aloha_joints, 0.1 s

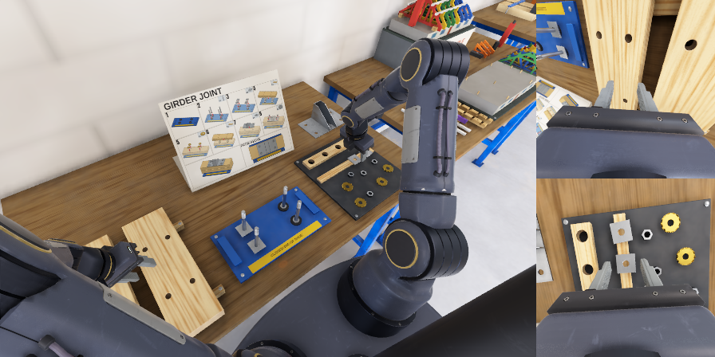R joints 22 40 -15 92 -48 35 -83, 437 -528 48, -1 -37 -93, -100 2 0, 53. L joints 6 29 -19 110 26 40 136, 429 252 97, 11 -42 -90, 5 91 -42, 42. Torso joints 582. Base. Camera 43 192 760, 51 -41 -76, -59 -80 3
[0.102, 0.513, -0.332, 1.926, 0.451, 0.706, 2.368, 0.38, 0.376, 0.692, -0.267, 1.614, -0.836, 0.617, -1.454, 0.48, 0.582, 0.000, 0.000, 0.000]

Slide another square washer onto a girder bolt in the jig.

[0.102, 0.513, -0.332, 1.926, 0.451, 0.706, 2.368, 0.38, 0.370, 0.691, -0.269, 1.619, -0.838, 0.617, -1.446, 0.48, 0.582, 0.000, 0.000, 0.000]
